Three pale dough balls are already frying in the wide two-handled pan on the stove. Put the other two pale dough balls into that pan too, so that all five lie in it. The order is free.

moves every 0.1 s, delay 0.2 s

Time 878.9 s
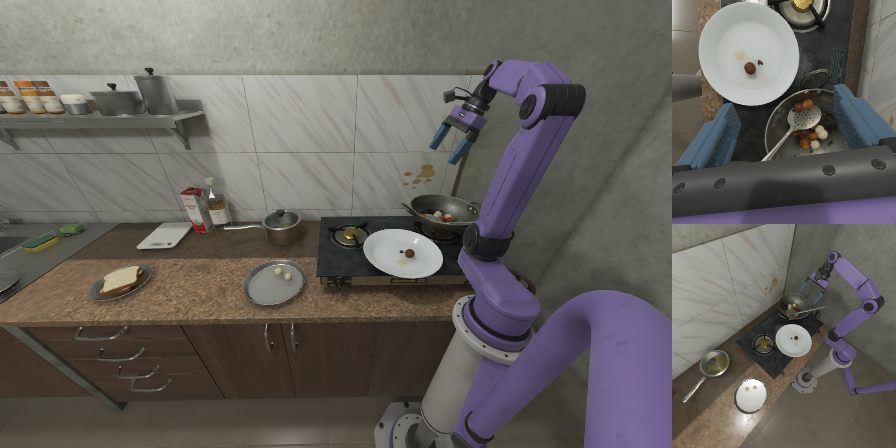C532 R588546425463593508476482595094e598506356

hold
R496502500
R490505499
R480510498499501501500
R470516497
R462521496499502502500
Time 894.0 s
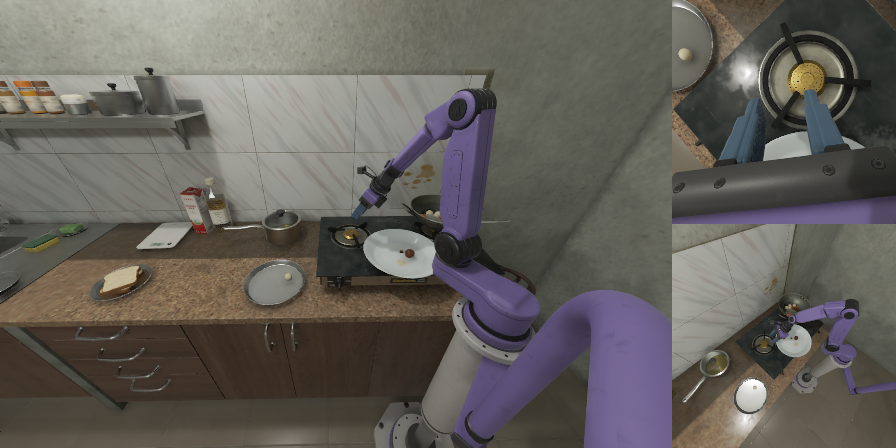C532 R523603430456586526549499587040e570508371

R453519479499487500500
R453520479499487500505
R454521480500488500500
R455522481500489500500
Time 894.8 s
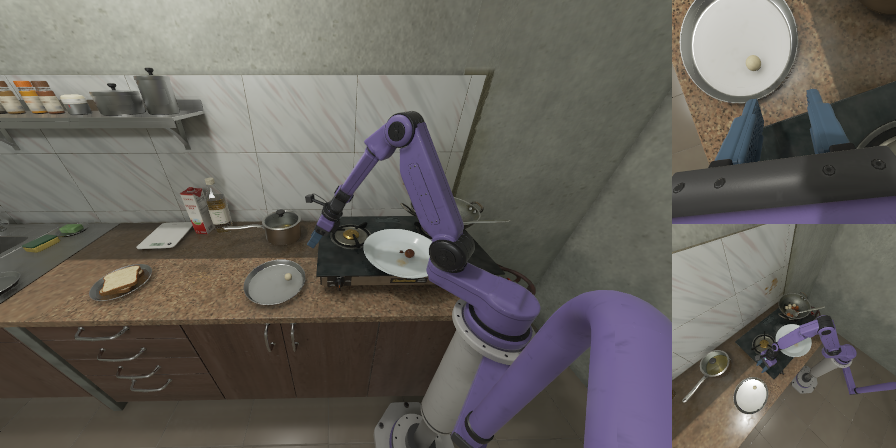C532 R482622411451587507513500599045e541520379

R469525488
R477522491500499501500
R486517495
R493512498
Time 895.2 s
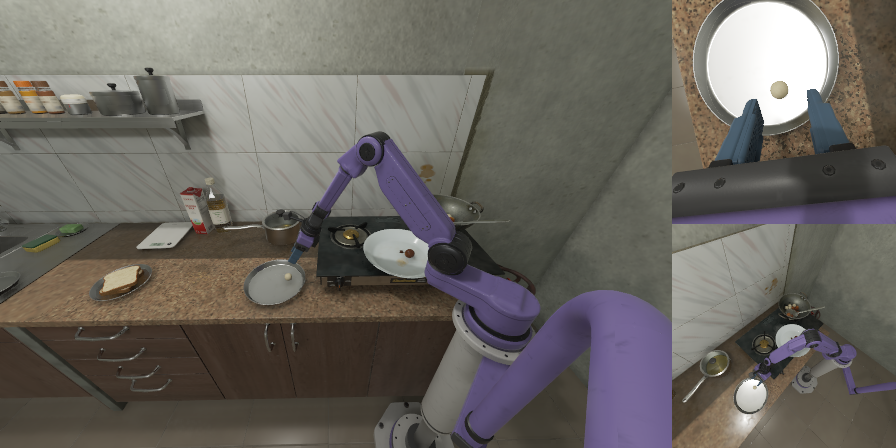C532 R465634404451587501502500600045e527530380

R497506499
hold
hold
hold
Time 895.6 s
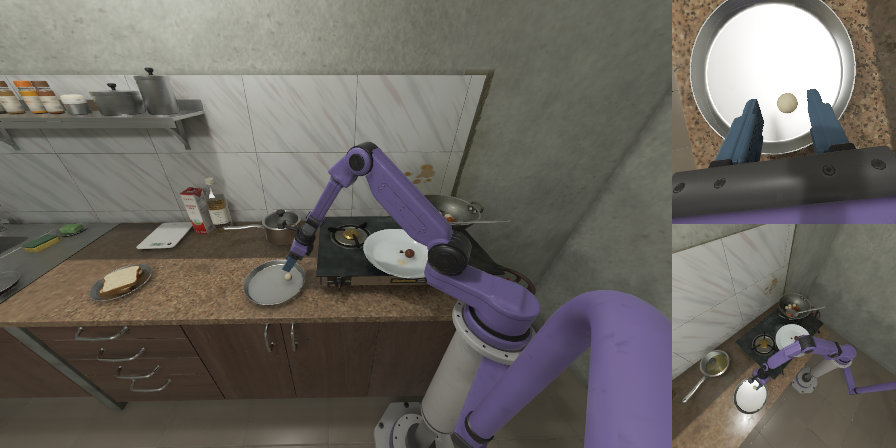C532 R461640402451587501502500600045e522535380

hold
hold
hold
hold
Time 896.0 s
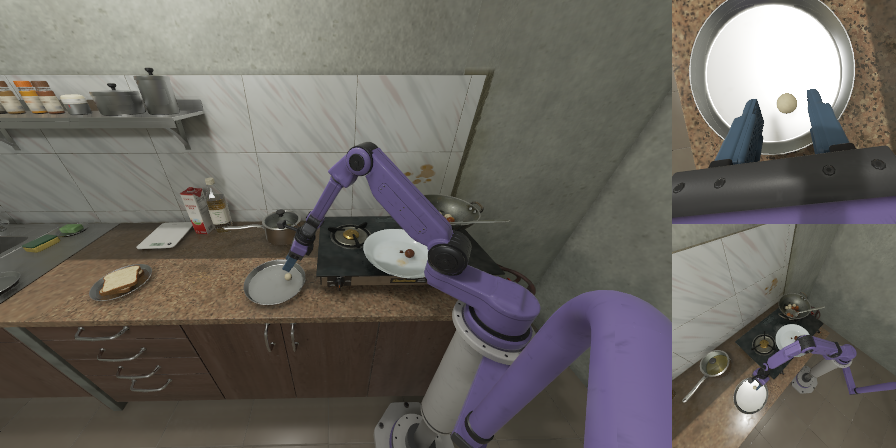C532 R461640402450587501502500600045e522535380

hold
R499504500
R498510500
R497517500
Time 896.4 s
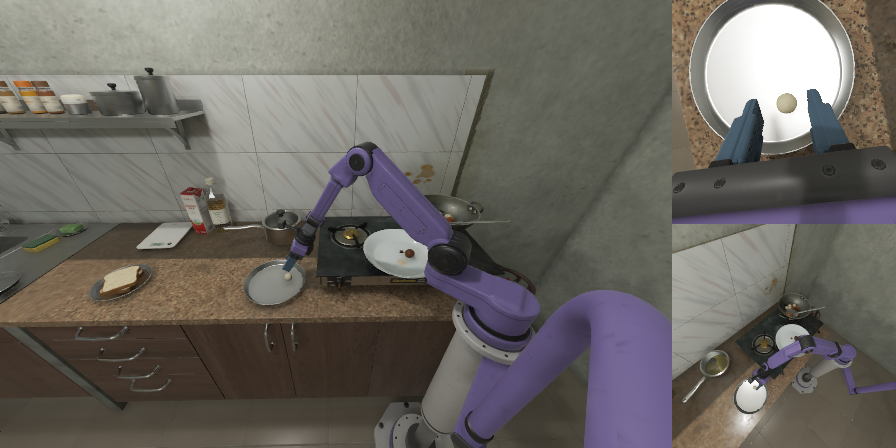C532 R461640402450587501502500600045e522535380

R496522500
R496523500500499500500
R496521500
R497517500
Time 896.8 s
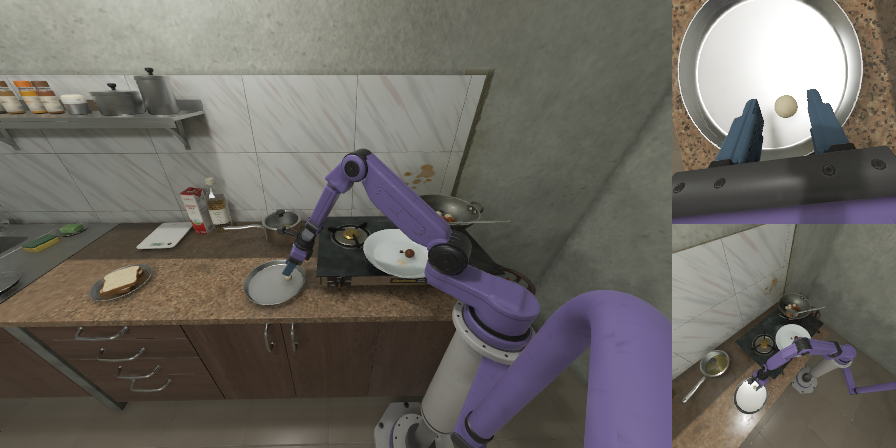C532 R460647402450587501503500600045e519540382

R498513499
R498509500
R498506500
hold
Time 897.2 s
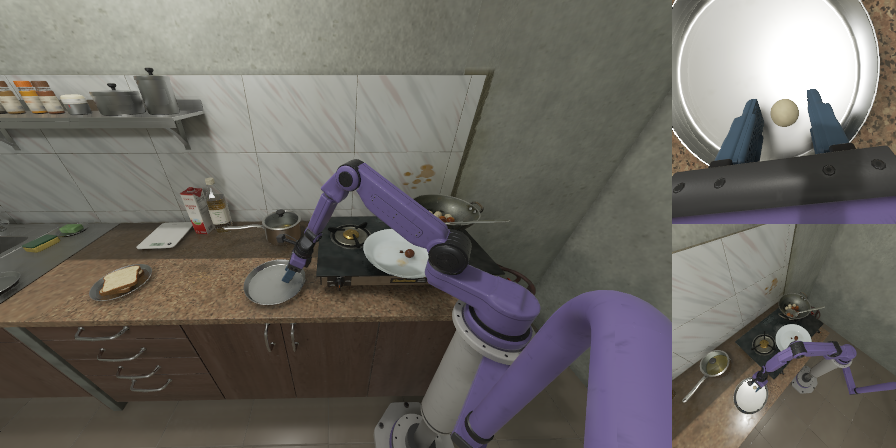C532 R458654402450587501502500600045e516547383

hold
R500500500500500500478
hold
hold
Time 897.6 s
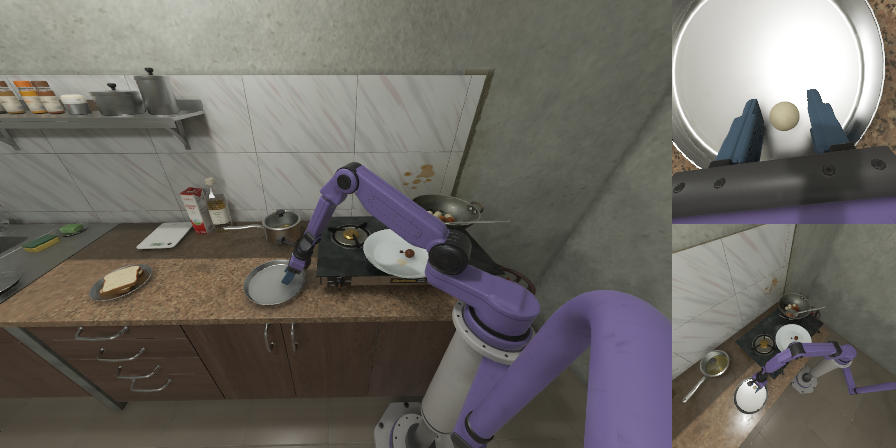C532 R458656402450587501502500600045e515548384

hold
hold
hold
hold
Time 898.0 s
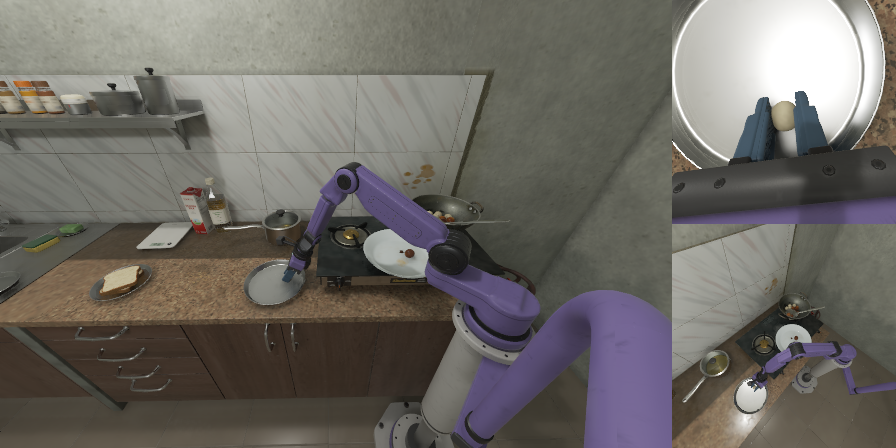C532 R458656402450587501502500600023e515548384

hold
hold
hold
hold
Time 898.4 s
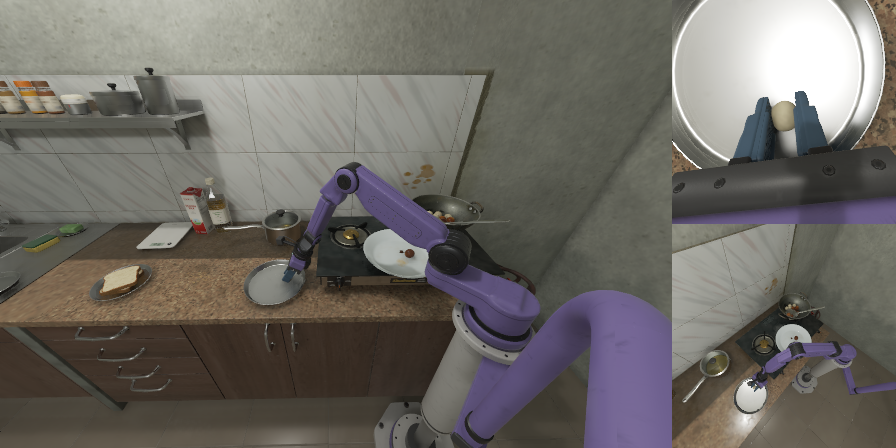C532 R458656402450587501502500600023e515548384

hold
hold
hold
hold
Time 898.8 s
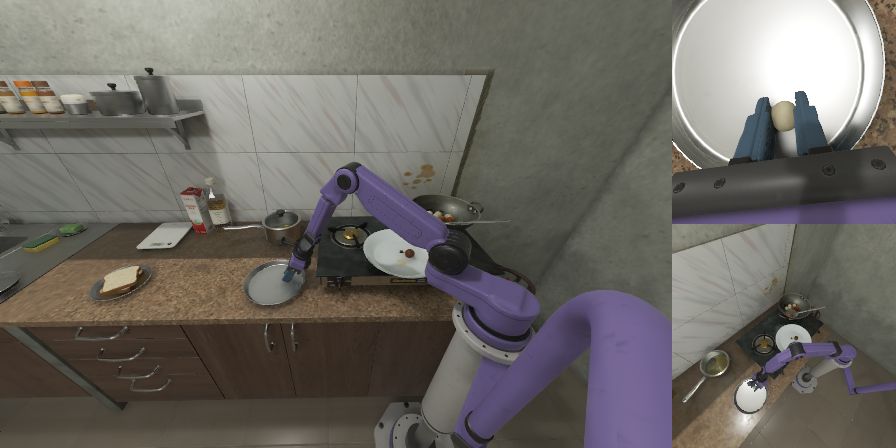C532 R458656402450587501502500600023e515548384

hold
hold
hold
hold
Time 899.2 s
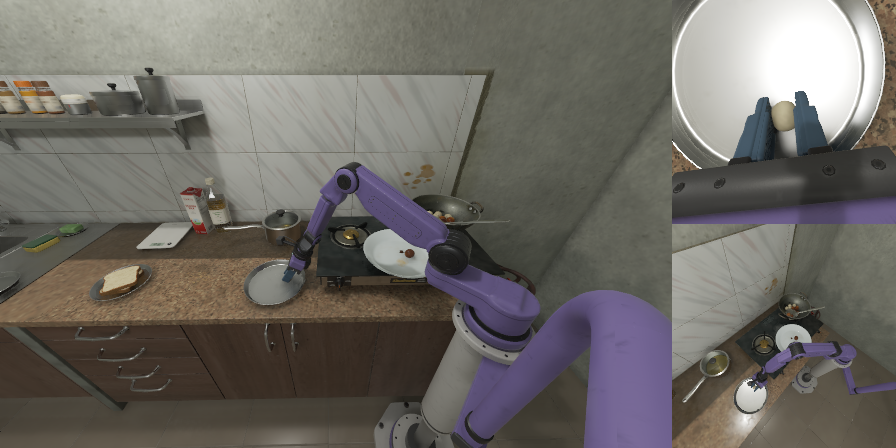C532 R458656402450587501502500600023e515548384

hold
hold
hold
hold
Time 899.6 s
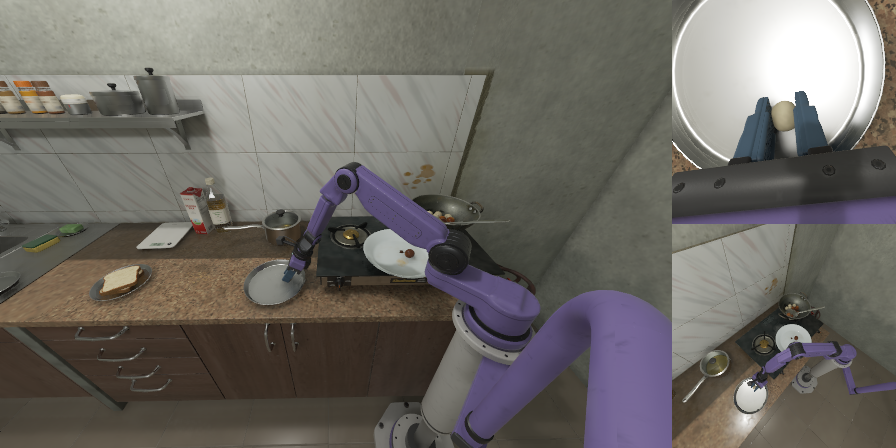C532 R458656402450587501502500600023e515548384

hold
hold
hold
hold
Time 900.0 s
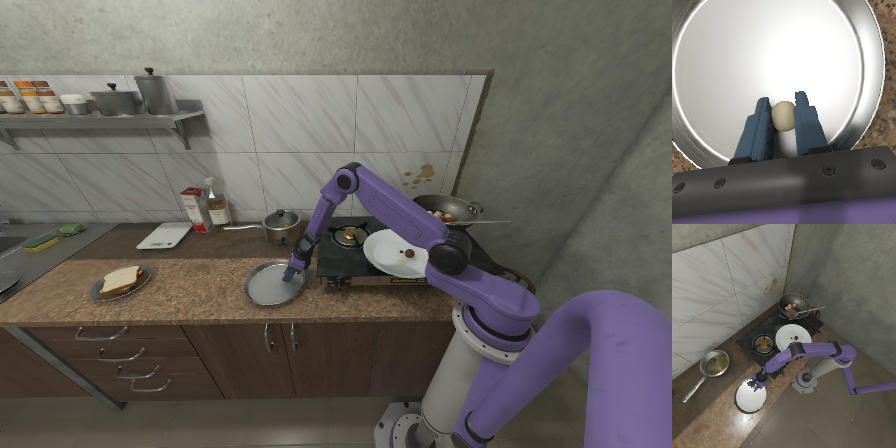C532 R458656402450587501502500600023e515548384

hold
hold
hold
hold
